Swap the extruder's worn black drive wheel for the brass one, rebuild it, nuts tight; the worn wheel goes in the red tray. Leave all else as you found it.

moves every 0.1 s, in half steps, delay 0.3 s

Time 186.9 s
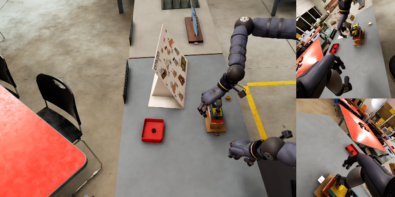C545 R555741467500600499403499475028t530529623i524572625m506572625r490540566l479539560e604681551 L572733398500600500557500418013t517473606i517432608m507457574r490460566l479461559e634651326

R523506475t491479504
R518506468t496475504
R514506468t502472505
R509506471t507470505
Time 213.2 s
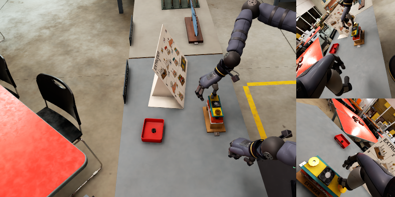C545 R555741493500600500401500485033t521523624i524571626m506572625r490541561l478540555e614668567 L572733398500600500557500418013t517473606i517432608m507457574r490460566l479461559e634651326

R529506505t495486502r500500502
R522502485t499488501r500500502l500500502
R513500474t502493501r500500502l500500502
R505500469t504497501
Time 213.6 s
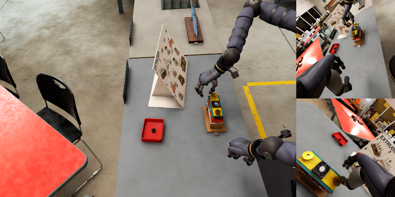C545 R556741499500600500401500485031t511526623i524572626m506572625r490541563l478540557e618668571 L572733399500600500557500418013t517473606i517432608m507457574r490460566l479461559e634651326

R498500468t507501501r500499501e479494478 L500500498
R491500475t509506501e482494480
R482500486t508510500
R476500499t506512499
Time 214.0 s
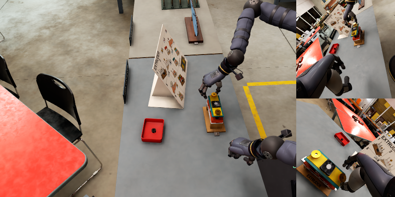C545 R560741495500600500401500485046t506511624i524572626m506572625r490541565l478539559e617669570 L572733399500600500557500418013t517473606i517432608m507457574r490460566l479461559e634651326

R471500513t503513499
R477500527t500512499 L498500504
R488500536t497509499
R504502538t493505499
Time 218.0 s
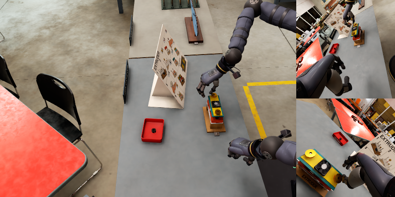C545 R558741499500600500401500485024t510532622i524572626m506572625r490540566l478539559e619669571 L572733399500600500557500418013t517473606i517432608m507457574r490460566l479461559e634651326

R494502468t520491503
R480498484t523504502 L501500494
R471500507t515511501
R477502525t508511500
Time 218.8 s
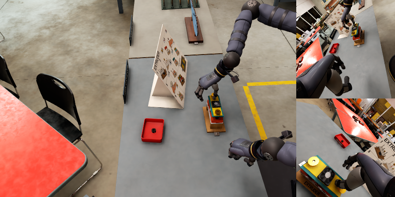C545 R554742494500600500401500484043t527514625i524572626m506572625r490540566l478539559e614669567 L572733398500600500557500418013t517473606i517432608m507457574r490460566l479461559e635651326

R527504511t486491502
R540504500t484485503e507496507
R552504494t484478505e507498505
R546504495t481471506e507500507
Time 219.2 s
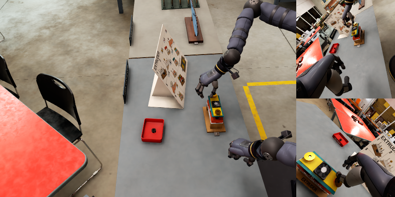C545 R556741498500600500401500485023t533534621i524572626m506572625r490540566l478539559e618669571 L572733398500600500557500418013t517473606i517432608m507457574r490460566l479461559e634651326

Rt483465506
Rt484462505
R507520505t490466502
Rt502492501 L496500502
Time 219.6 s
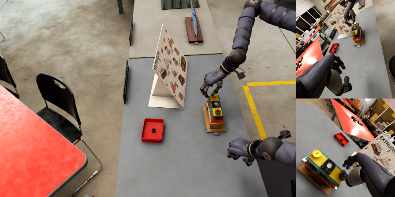C545 R562740496499600499401499485015t519541619i524572626m506572625r490540566l478539559e619668572 L572733399500600500557500418013t517473606i517432608m507457574r490460566l479461559e634651326

R500500498500496500500t509512500 L500498498
R502498496500484500500t510516500
R502498498500468500500t506511500
R500498502500446500500t503505500e518478514
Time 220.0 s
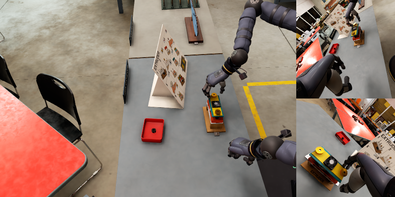C545 R564742497500600500401500485052t505505624i524572626m506572625r490540566l478539559e619669572 L572733399500600500557500418013t517473606i517432608m507457574r490460566l479461559e634651326

R500500504500430500500e513454505
R500500502500432500500
R500498500498442500500 L500500500
R500498500498448500500 L500500500
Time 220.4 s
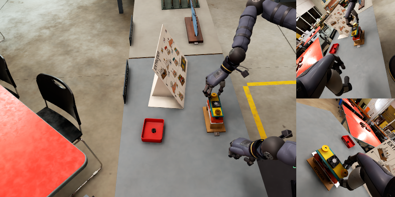C545 R565742496501600500408501461036t514521625i524572626m506572625r490540566l478539559e622667574 L572733398500600500557500418013t517473606i517432608m507457574r490460566l479461559e634650326

R498500500500450500500e503524508
R500500500500446500500e504572514
R502502502500438500500e504596516
R502500502500432500500e498590500
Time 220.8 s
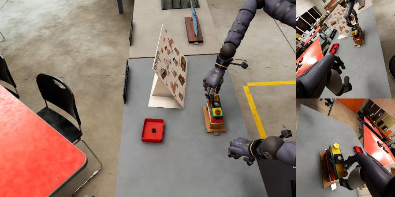C545 R564742497500600500435500424035t515521625i524572626m506572625r490540566l478539559e622659573 L572733399500600500557500418013t517473606i517432608m507457574r490460566l479461559e634651326

R502500502500424500500
R500500500500412500500
R498502498500406500500e452524445
R500502498500406500500
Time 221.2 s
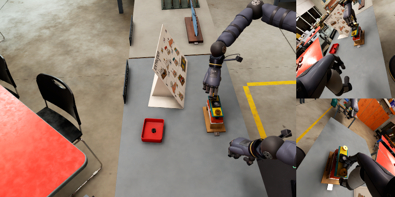C545 R564742497500600500474500404035t515521625i524572626m506572625r490540566l478539559e622676575 L572733399500600500557500418013t517473606i517432608m507457574r490460566l479461559e634651326

R500500500500436500500
R502500500500474500500
hold
hold
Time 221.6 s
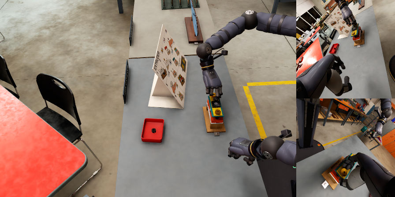C545 R564742497500600500540500408035t515521625i524572626m506572625r490540566l478539559e613683564 L572733399500600500557500418013t517473606i517432608m507457574r490460566l479461559e634651326

R500500502502502502500t500503500i500497500m500498500
R498500500t500505500i500494500m500495500
R498500500500504500500t500505500
R500500500500506500500t500505500i500494500m500495500
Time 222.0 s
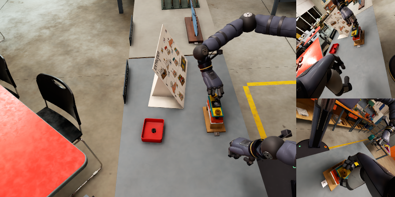C545 R565742497500600500550499413035t515521625i524572626m506572625r490540566l478539559e611683562 L572733399500600500557500418013t517473606i517432608m507457574r490460566l479461559e634651326

R502500502500508500500t500505500i500494500m500495500e505492507
R500500502500512500500t500505500i500494500m500495500
R500500500500522500500t500500499i500499500m500495500
R500502500500534500500t501508497i499494498m500497498r500500499
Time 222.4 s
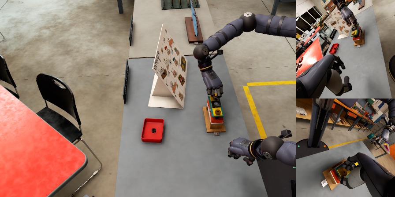C545 R564742497500600500548500412024t515527625i524566626m506566625r490540566l478539559e612683562 L572733399500600500557500418013t517473606i517432608m507457574r490460566l479461559e634651326

R500502502500564500500t502518495i498491497m500494497r500500497l501500498
R500500502500590502500e548480555
R500498502500590502500r500500497l501501497e541458546
R500500500498580500500t503518494i498489496m500493497r500500497e528446531
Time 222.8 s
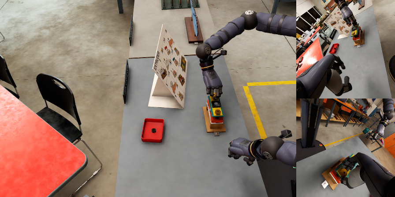C545 R564742497500600500533500405020t514528624i524563626m506563626r490540566l478539559e614682566 L572733399500600500557500418013t517473606i517432608m507457574r490460566l479461559e634651326

R498500500500574500500t504519494i498488496m500491496l501500498
R498500500500566500500t504517495m500493497r500500497l500500498
R500500500498560500500t504519494m500492497l500500498e502452498
R500500500498558500500t503515496i498490497m500495498r500501497l500500498
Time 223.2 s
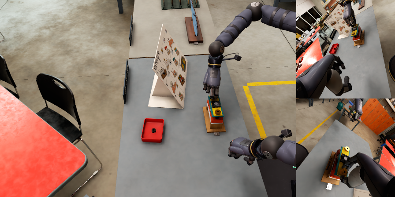C545 R564742497500600501470501405018t514530624i524563626m506563625r490540562l479540556e623674575 L572733399500600500557500418013t517473606i517432608m507457574r490460566l479461559e634651326

R500500500500558500500l500501498
R500500498502566500500t503517494m499493497r500501498l500501498
R500500498500574500500t504519494i497488496m499492497l500501498
R500500500500582502500t504522492i497487495m500491496r500501499
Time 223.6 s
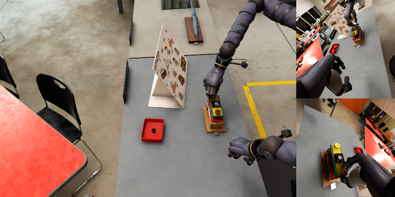C545 R564742497500600500430500429018t515530624i524563626m506563625r490540559l479540554e624665576 L572733399500600500557500418013t517473606i517432608m507457574r490460566l479461559e634651326

R498500500500594500500m500491496e460530464
R498500500500604500500r499501499
R498500500500610500500t504521493i498487496r499501499e437522427
R498500500502610500500
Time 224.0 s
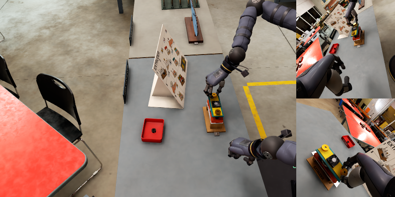C545 R565742497500600500403500474017t514530624i524563626m506563625r490541557l478541551e621670574 L572733399500600500557500418013t517473606i517432608m507457574r490460566l479461559e634651326

R498498500502610500500e444524414
R498498500502592500500e455500425
R500500500502550500500
R500498500
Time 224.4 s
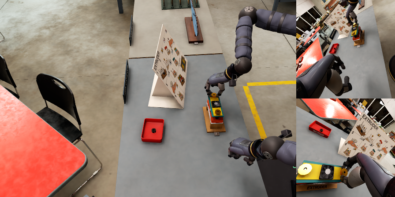C545 R564742497500600500414500551017t514530624i524562625m506562624r490542556l478542551e609676560 L572733399500600500557500418013t517473606i517432608m507457574r490460566l479461559e634651326

R500498500500504498500
Rt506520493i497488496m500492497
Rt505515496i498491497m500495498r500501499
hold
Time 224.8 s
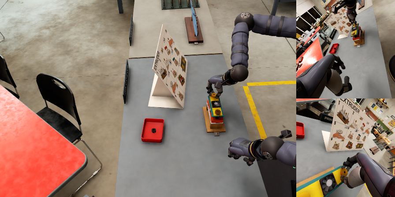C545 R564742497499600500442499582017t514530624i525562626m506563625r490542556l478542551e604676550 L572733399500600500557500418013t517473606i517432608m507457574r490460566l479461559e634651326

Rt503509498i499494498m500497499
R498498500500498500500t500502500i500499500m500499500r500499500
R498498500500496500500t500499500i500501500m500501500
R500500500500496500500t500498500i500502500m500502500
